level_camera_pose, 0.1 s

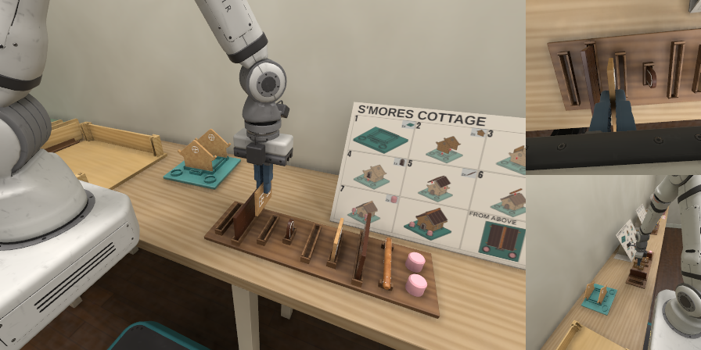R -2 318 475, 0 100 1, 92 0 -40, 6. Camera 448, -1 52 85, 100 1 0
R500579369500600501592500460006

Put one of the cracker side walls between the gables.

R494570377499600500592501461007
